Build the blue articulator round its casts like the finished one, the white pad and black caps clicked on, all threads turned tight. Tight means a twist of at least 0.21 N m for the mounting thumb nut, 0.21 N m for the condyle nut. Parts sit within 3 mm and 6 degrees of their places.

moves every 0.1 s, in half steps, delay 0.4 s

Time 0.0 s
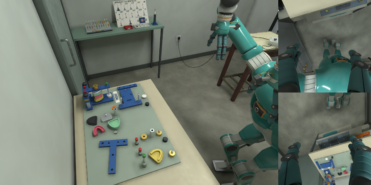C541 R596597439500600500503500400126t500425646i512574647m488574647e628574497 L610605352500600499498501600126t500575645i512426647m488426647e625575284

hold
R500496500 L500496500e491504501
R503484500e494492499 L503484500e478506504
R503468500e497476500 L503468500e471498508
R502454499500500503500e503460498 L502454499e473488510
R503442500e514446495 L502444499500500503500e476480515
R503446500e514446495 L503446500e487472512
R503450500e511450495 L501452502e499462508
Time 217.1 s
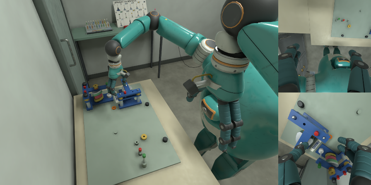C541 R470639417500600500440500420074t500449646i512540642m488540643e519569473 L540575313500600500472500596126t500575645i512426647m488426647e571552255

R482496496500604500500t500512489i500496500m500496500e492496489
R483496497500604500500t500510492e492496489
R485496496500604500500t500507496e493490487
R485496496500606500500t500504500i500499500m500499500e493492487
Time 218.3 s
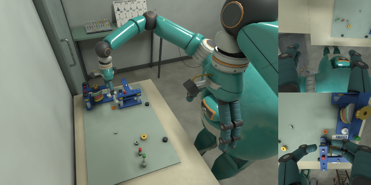C541 R460641415500600500467500594032t500474630i512524631m488524631e514566464 L540575313500600500472500596126t500575645i512426647m488426647e570553255

R499564498e487522489
R499554498e490516490
R500532500
hold
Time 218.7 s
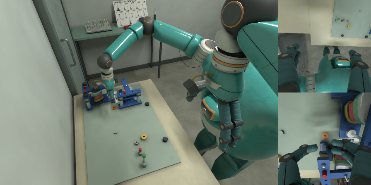C541 R460656415500600500470500596032t500475629i512524631m488524631e511572463 L540575313500600500472500596126t500575645i512426647m488426647e570553255

hold
hold
R500520503
R500540503
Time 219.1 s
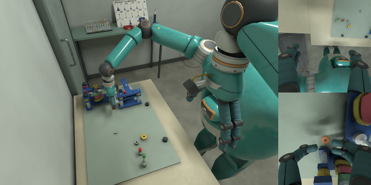C541 R459665415500600500470500595032t500475629i512524631m488524631e509576461 L540575313500600500472500596126t500575645i512426647m488426647e570553255

R500548503
R498540501
R500524500
hold
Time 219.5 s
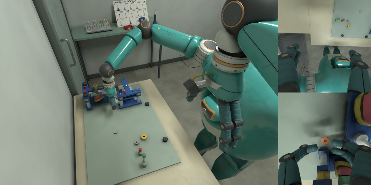C541 R460668415500600500470500595032t500475629i512524631m488524631e509577461 L540575313500600500472500596126t500575645i512426647m488426647e570553255

R500500500
R500500500
Rt500503500i500496500m500496500
Rt500504500i500495500m500495500
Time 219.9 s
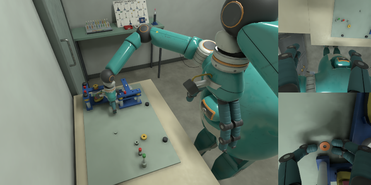C541 R459675415500600500470500595032t500475629i512524631m488524631e507581460 L540575313500600500472500596126t500575645i512426647m488426647e570553255

Rt500504500i500495500m500495500
Rt500503500i500495500m500495500
Rt500503500i500495500m500495500
Rt500503500i500495500m500495500
Rt500503500i500495500m500495500
Rt500504500i500495500m500495500
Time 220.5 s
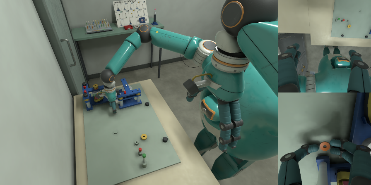C541 R459675415500600500470500595024t500478629i512520631m488520631e507581460 L540575313500600500472500596126t500575645i512426647m488426647e570553255

Rt500500499i500499499m500499499
Rt500503498i500498498m500498498
Rt500503497m500497497
R500498500t500505498i500497499
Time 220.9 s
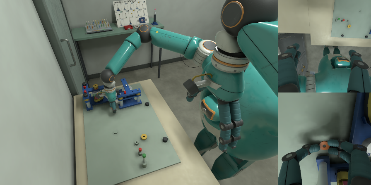C541 R459675415500600500470500595017t500481630i512515631m488515631e507581460 L540575313500600500472500596126t500575645i512426647m488426647e570553255

R500492500m500496499
R500486500
R500480500
R500464500
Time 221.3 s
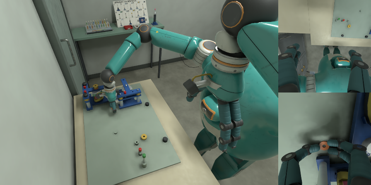C541 R459675415500600500470500595017t500480630i512514631m488515631e507581460 L540575313500600500472500596126t500575645i512426647m488426647e570553255

R500446500
R500430500e514464510
R501422502e517460510
R505418504500500500500
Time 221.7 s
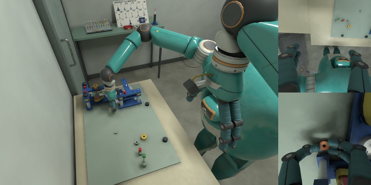C541 R459672415500600500470500595016t500481630i512514631m488515631e508580461 L540575313500600500472500596126t500575645i512426647m488426647e570553255

R513422511
R534434534
R556446561
R570464578
